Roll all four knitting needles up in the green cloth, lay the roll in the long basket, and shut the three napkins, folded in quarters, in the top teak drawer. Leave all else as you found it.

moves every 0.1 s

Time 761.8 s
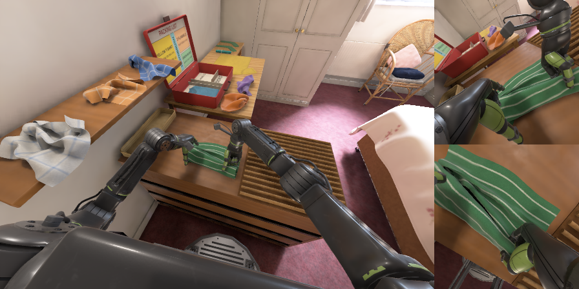C550 R508650338466555424514583554000t518540619i518555621m506545562r490543556l478542551e557591294 L470636352515599499465505406072t515512623i515394624m506456574r490459566l478461560e410615277 E512550

L499499491514500495500
L499500492513500495500
L499500494511500496500
L500499495508500497500
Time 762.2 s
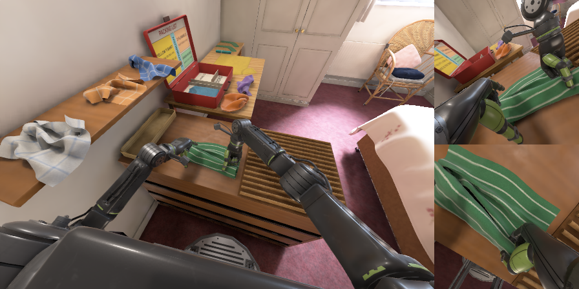C550 R508650338466555424514583554000t518540619i518555621m506545562r490543556l478542551e557591294 L470636351521597516466522409072t515512623i515394624m506456574r490459566l478461560e406617264 E512550

L501499496
hold
hold
hold
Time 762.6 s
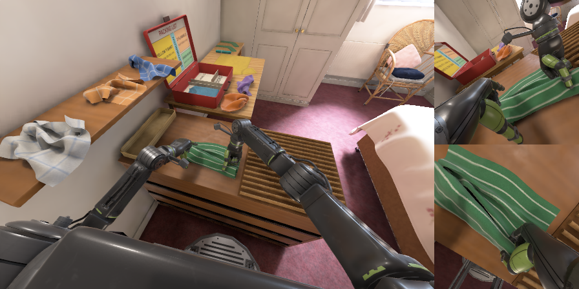C550 R508650338466555424514583554000t518540619i518555621m506545562r490543556l478542551e557591294 L470636350522596519466525409072t515512623i515394624m506456574r490459566l478461560e406617262 E512550

hold
hold
L500499499501500500500
hold
Rt500499501i500501501m500500501e503496502
